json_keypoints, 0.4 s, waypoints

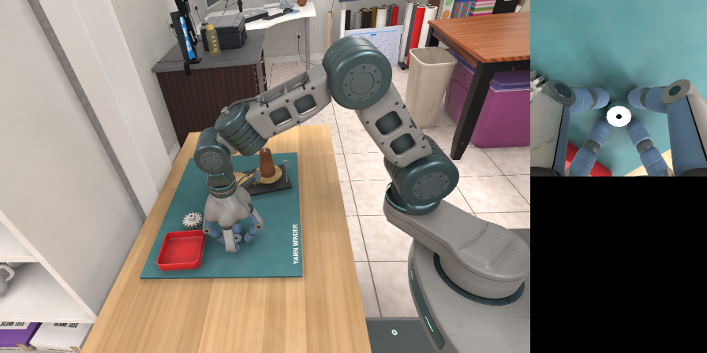R 571 -102 26, 0 0 -100, -5 100 0, 37, tips 0 -28 157, 28 0 157, 0 28 157, -29 0 157. Base. Camera 414 386 607, 10 -78 -62, -99 -5 -10
{"arm": {"points": [571.3, -102.0, 146.1, 572.8, -130.6, 26.2, 569.7, -74.1, 26.0], "thumb": [0.0, -28.1, 157.0], "index": [28.4, 0.0, 156.9], "middle": [0.0, 27.5, 156.8], "ring": [-28.5, 0.0, 156.9]}, "base": [0.0, 0.0, 0.000]}

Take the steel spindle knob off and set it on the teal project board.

{"arm": {"points": [571.5, -102.0, 145.4, 572.6, -125.9, 25.5, 570.0, -78.9, 25.4], "thumb": [0.0, -21.0, 154.3], "index": [19.9, 0.0, 153.2], "middle": [0.0, 19.3, 153.1], "ring": [-20.5, 0.0, 153.2]}}
